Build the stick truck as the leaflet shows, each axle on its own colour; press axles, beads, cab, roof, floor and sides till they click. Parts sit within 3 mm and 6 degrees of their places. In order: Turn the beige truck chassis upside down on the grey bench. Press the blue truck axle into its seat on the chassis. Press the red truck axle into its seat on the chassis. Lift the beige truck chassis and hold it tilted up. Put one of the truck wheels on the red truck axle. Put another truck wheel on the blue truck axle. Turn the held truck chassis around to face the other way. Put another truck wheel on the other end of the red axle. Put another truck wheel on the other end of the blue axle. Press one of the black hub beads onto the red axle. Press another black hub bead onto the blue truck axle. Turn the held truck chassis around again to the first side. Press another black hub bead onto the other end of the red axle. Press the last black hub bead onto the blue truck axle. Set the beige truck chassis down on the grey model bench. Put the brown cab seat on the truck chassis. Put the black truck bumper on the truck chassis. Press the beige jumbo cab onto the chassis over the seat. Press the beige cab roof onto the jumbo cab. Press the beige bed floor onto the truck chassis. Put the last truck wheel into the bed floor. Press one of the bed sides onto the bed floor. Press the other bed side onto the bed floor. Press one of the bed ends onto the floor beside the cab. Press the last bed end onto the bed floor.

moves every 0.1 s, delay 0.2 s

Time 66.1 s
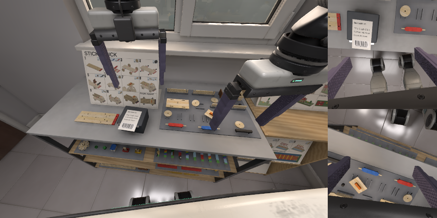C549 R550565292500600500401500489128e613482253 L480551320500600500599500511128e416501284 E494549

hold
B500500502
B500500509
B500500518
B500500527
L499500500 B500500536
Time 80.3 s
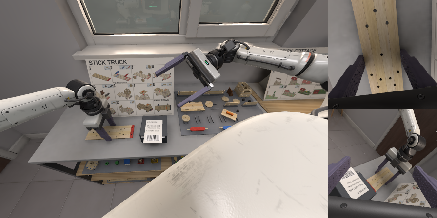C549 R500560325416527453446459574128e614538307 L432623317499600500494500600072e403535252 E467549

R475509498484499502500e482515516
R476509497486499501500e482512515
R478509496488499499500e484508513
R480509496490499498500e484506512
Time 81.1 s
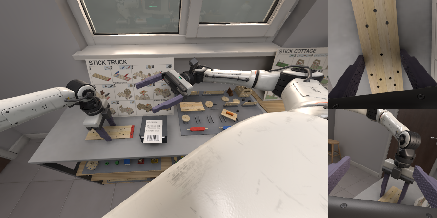C549 R480568323416502446446493584128e598550320 L432623317499600500494500600072e403535252 E467549

R494503499
R497501499499500499500
hold
hold
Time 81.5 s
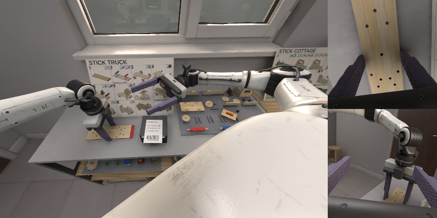C549 R475570321417500445445499583128e594551322 L432623317499600500494500600072e403535252 E467549

L500493500
L500486499500500499500
L501477499501499498500
L503473499503498495500
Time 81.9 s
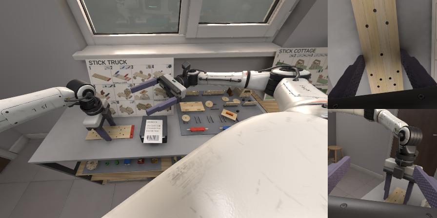C549 R475570321417500445445500583128e594551322 L432622317499600500494500600072e403534252 E467549

L506476498506496489500
L509480496509493483500e471499470
L513480494512491477500e465507459
R500501499500500500460 L516477493514490472500e464516451
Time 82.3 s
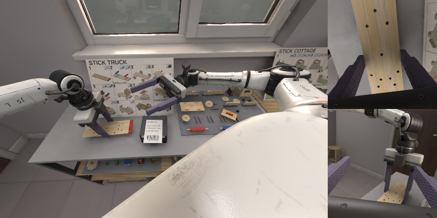C549 R475570321417500445445500583128e594551322 L434612317508600506490495599072e397530246 E467549

R497501498 L517475492514490469500e468524446
R493500496 L516473492513491467500e475528447
R485500490 L515472492512492467500
R477500485 L514472491511493467500
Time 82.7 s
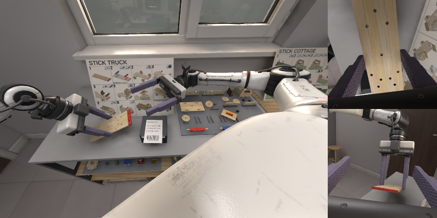C549 R475571321417500445445500583128e594551322 L440602314543586529471483594072e383537226 E467549

R475499484 L513470491511493466500
R476500485 L512470491510494466500
R479500486 L511472490509496467500
R483500488 L509474491508498470500
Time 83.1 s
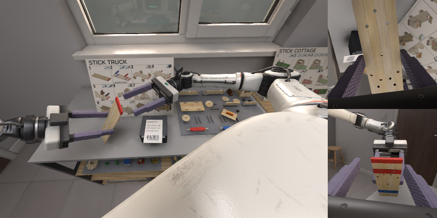C549 R466570315417500445445500583088e590553325 L447589310573549548452486587072e378551205 E467549

R489500492e492500504 L507480493507499476500
R493501495 L505488495505500484500
L503498497502500491500
L502505499
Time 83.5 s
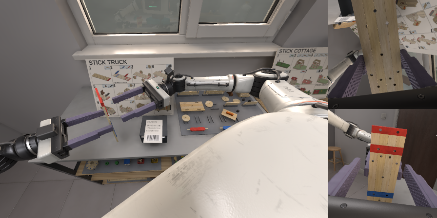C549 R458570310417500444444500583088e585555327 L450578306583508555445498583072e382566195 E467549

L501505500
hold
hold
hold
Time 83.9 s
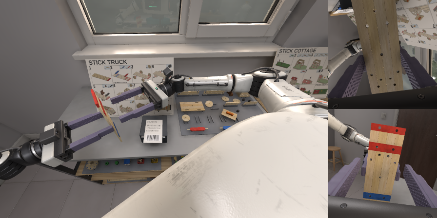C549 R458570309417500445445500583088e585555327 L451578305583501555445501583072e384570194 E467549

R497500498
R493500496
R487499492
R484499491499500500500
